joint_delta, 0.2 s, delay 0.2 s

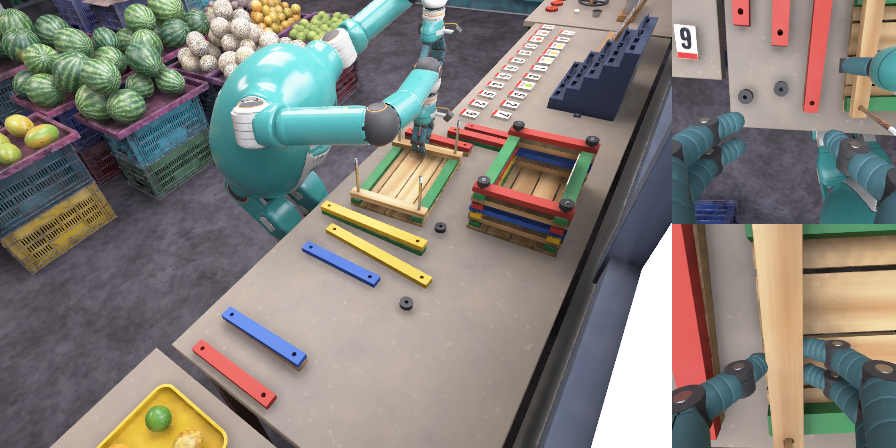R joints 124 24 -77 89 -84 89 6, 428 111 846, 0 -1 -100, -6 -100 1, 22, tips 0 -20 145, 12 20 146, -12 20 146. L joints 132 92 -70 121 -60 103 -35, 394 254 1020, 0 0 -100, -15 -99 0, 61, tips 0 40 145, 12 -39 147, -12 -39 147. Torso joints 354. Base. Camera 745 -940 1585, -39 61 -69, 89 45 -10

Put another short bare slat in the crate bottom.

R501501501500501501500502t500498500i500502500m500502500 L500500500500500500500501t500500500i500499500m500499500
